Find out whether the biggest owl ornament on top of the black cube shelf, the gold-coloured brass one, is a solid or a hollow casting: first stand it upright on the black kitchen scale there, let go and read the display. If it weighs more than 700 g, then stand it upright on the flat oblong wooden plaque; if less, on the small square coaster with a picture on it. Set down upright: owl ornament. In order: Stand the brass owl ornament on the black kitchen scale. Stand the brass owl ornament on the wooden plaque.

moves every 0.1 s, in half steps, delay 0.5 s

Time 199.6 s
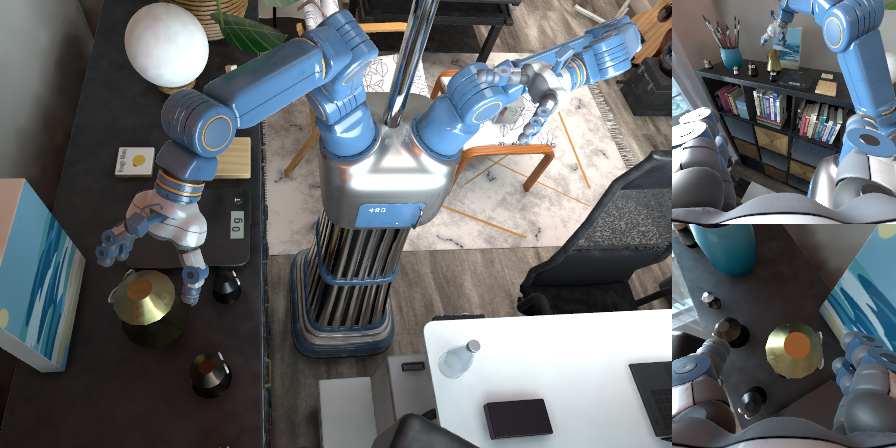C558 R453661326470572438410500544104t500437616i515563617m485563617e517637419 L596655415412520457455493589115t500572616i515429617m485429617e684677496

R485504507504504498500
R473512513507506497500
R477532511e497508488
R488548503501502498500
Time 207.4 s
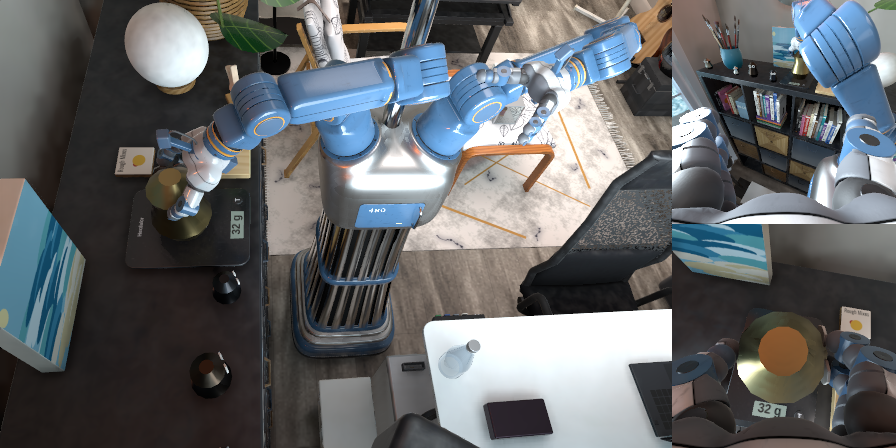C558 R452672371435575486478500598079t500447616i515548617m484549617e553645418 L596655415412520457455493589115t500572616i515429617m485429617e684677496

Rt500501500i500499500m500499500
Rt500499500i500501500m500501500
Rt500499500i500501500m500501500
Rt500499500i500502500m500502500
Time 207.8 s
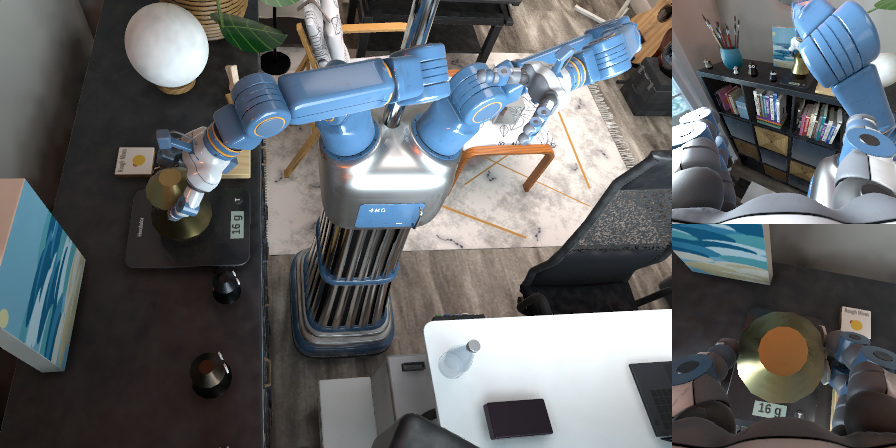C558 R452672371435575486478500598079t500447616i515548617m484549617e553645418 L596655415412520457455493589115t500572616i515429617m485429617e684677496

Rt500499500i500503500m500503500
Rt500496500i500508500m500507500
Rt500496500i500507500m500506500
Rt500496500i500505500
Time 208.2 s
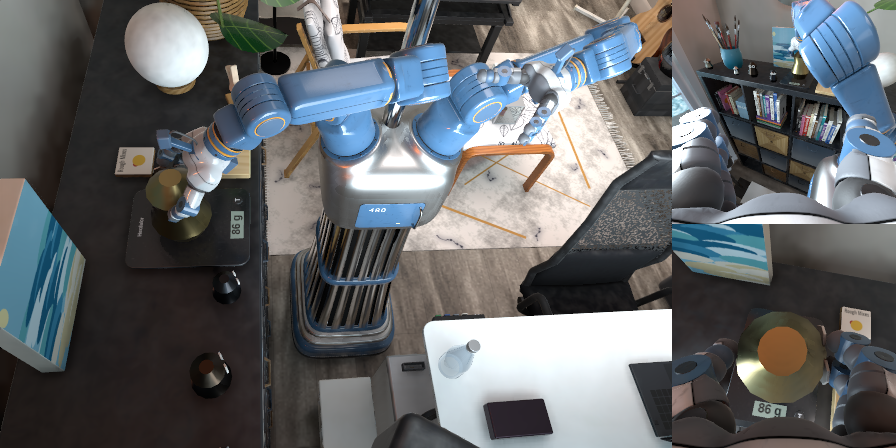C558 R452672371435575486478500598082t500445616i515549617m484550617e553645418 L596655415412520457455493589115t500572616i515429617m485429617e684677496

Rt500498500
R506498502t500496500i500505500m501505500
R515492503t500498500
R524484505499500502500
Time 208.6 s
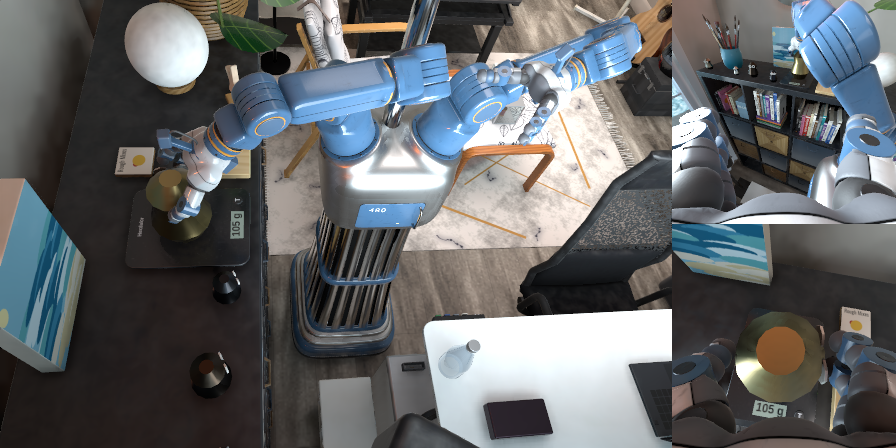C558 R452671371435575486478500598088t500442615i515553617m484553617e553645418 L596655415412520457455493589115t500572616i515429617m485429617e684677496

R530480507
R528482505500500503500m500501500
R521486505
R513492502
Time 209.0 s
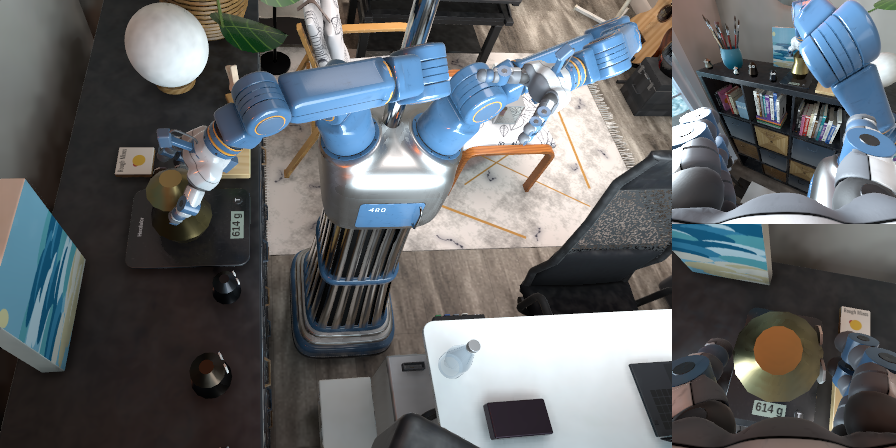C558 R453671371435575486478500598097t500438616i515558617m484558617e553645418 L596655415412520457455493589115t500572616i515429617m485429617e684677496

R504496501
hold
hold
hold
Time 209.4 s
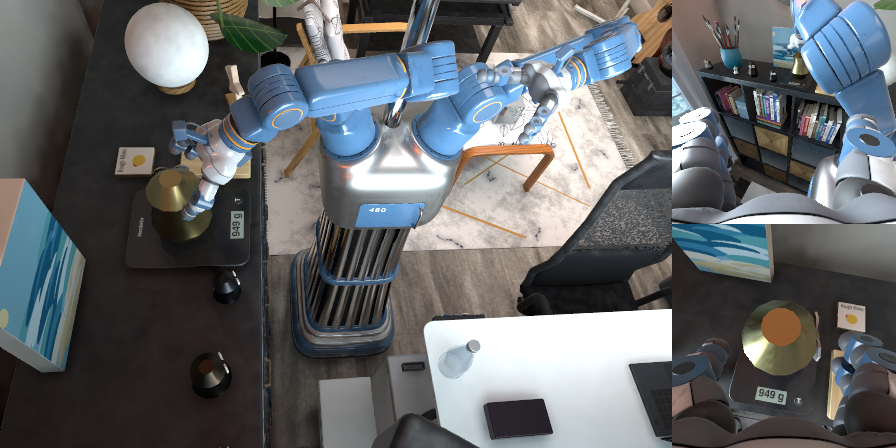C558 R459667373434573485478500598102t500437615i515561617m485561617e559646421 L596655415412520457455493589115t500572616i515429617m485429617e684677496

hold
hold
R498502499
hold
